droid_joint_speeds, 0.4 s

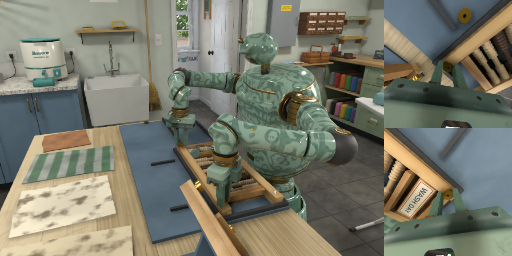R joints 113 10 -94 89 -114 106 -11, 499 11 939, 1 1 -100, 82 -57 0, 24. L joints 104 71 -82 98 134 -122 14, 498 425 941, 0 -1 -100, -81 -58 1, 23. Torso joints 222. Base. Camera 793 1029 1420, -30 -88 -37, -95 32 -1

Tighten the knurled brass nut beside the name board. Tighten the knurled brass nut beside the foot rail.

[-0.13, -0.01, 0.16, 0.00, -0.26, 0.22, 1.87, 1.00, -0.17, -0.01, 0.22, 0.01, 0.00, -0.11, -1.88, 1.00, 0.000, 0.000, 0.000, 0.000]
